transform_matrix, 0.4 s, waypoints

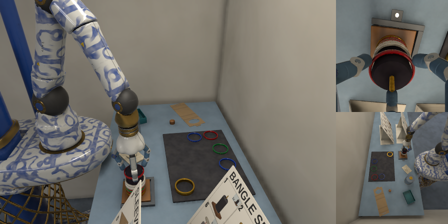R 325 -148 112, 1 -1 -100, 93 -38 1, 64, tips 0 -40 146, 34 20 146, -35 20 146. Base. Camera 395 -754 673, 7 86 -50, 100 -9 -2
matrix: 0.379 0.925 0.011 0.325 0.925 -0.379 -0.008 -0.148 -0.003 0.014 -1.000 0.112; gripper: 0.064; thumb: 0.000 -0.040 0.146; index: 0.034 0.020 0.146; middle: -0.035 0.020 0.146
base: 0.000 0.000 0.000

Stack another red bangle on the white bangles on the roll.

matrix: 0.379 0.925 0.012 0.326 0.925 -0.379 -0.008 -0.148 -0.003 0.014 -1.000 0.088; gripper: 0.061; thumb: 0.000 -0.038 0.146; index: 0.033 0.019 0.146; middle: -0.034 0.019 0.146
